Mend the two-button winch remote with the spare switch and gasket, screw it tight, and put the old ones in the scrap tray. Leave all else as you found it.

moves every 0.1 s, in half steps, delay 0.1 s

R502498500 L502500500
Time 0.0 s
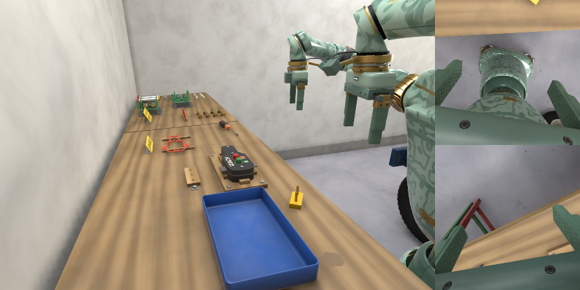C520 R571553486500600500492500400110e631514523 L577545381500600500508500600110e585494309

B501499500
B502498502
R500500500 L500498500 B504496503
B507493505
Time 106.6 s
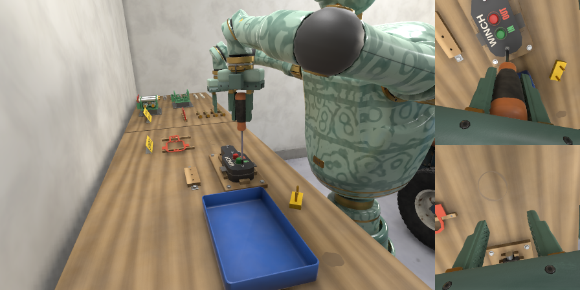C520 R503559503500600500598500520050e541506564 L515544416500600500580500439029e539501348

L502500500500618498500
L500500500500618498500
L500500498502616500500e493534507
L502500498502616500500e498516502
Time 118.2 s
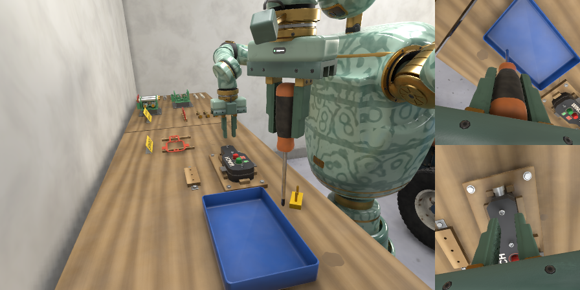C520 R506570456500600500598500521020e512503527 L524529341500600500432500573029e590486312

hold
hold
R492514498500500498500
R486532499500498498500
R488542500
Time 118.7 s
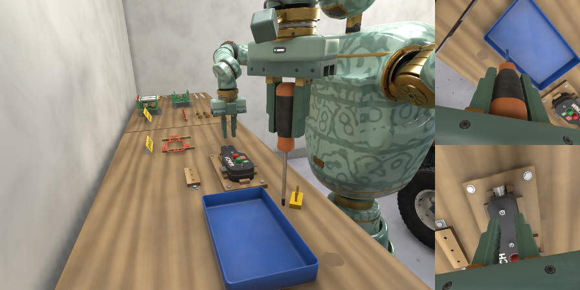C520 R505572456500600500598500521020e512505526 L524529341500600500432500573029e590486312

R496540499
R500524500
R502508500
hold
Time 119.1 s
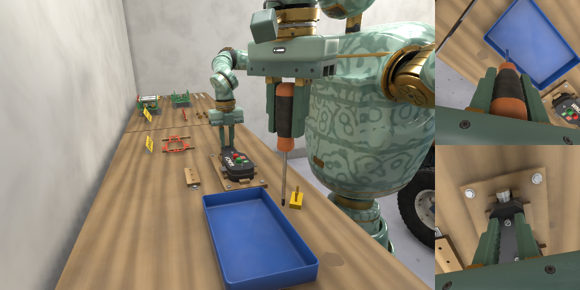C520 R504579456500600500598500522020e511509526 L524529341500600500432500573029e590486312

hold
hold
hold
R502498502500500500487
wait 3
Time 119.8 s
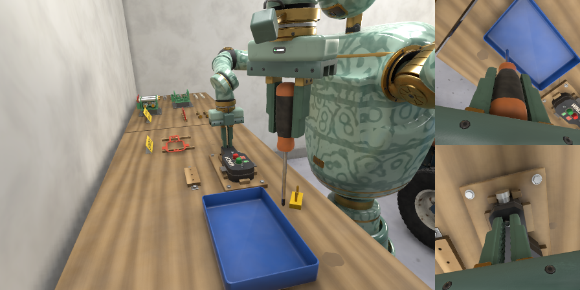C520 R504579456500600500598500521008e511509526 L524529341500600500432500573029e590486312

R500494500
R500490500500500502497
R502492500500500502504
hold
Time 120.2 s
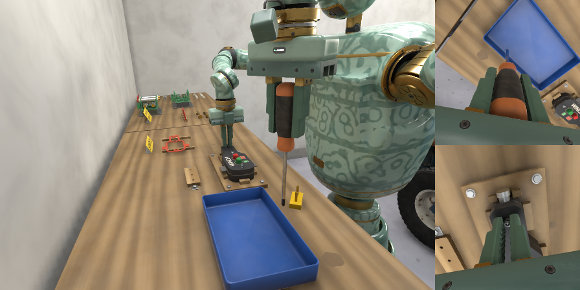C520 R504578456500600500598500521008e511508526 L524529341500600500432500573029e590486312

hold
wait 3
R500474500
R495450497
R469454479
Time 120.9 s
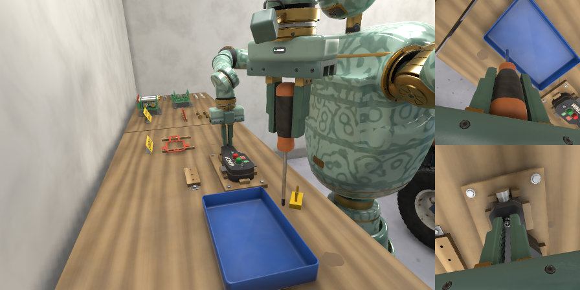C520 R504574456500600500598500521008e512505526 L524529341500600500432500573029e590486312

R441476461
R421502447
R414520444
R414534442
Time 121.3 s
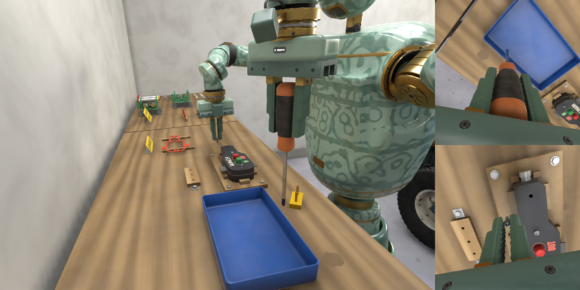C520 R491571447501600501598499521008e508506514 L524529341500600500432500573029e590486312

R417542446498500502500
R432548455
R451548468
R475536483e500522471
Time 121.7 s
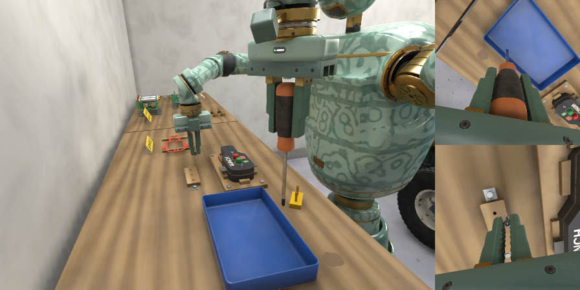C520 R475580437501600500598499522008e506515500 L524529341500600500432500573029e590486312

R491522496e500508490
R500510502
hold
R500500500
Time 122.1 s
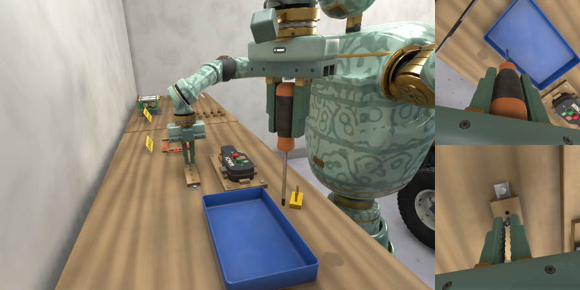C520 R473584436500600500598500522008e506516499 L524529341500600500432500573029e590486312

hold
hold
hold
R502500502
R501502504
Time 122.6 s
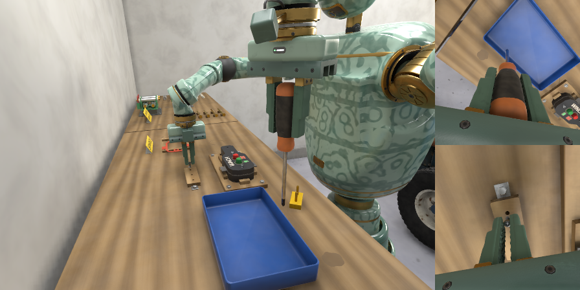C520 R473584436500600500598500522008e506516499 L524529341500600500432500573029e590486312

R501506504
R502510502
R500510500
R500510500
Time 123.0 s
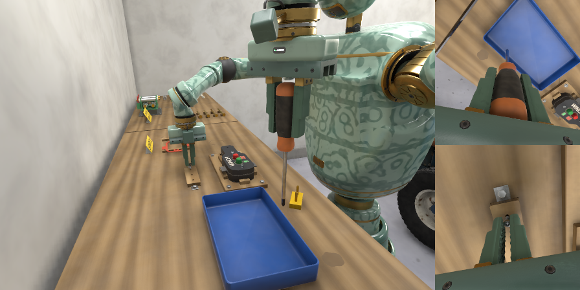C520 R473586437500600500598500522008e506517499 L524529341500600500432500573029e590486312

R502510500
R502510500
R500510500
R500508500
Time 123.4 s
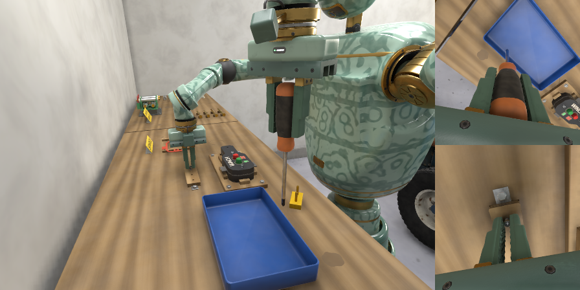C520 R473589437500600500598500522008e506519499 L524529341500600500432500573029e590486312

hold
R502500500
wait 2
R500500500500500500512
hold
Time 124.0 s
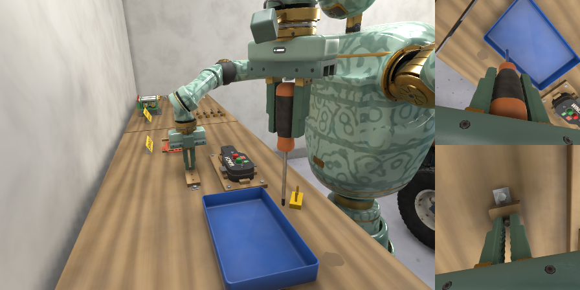C520 R473589437500600500598500522008e506519499 L524529341500600500432500573029e590486312

hold
hold
R502492500
R502480500
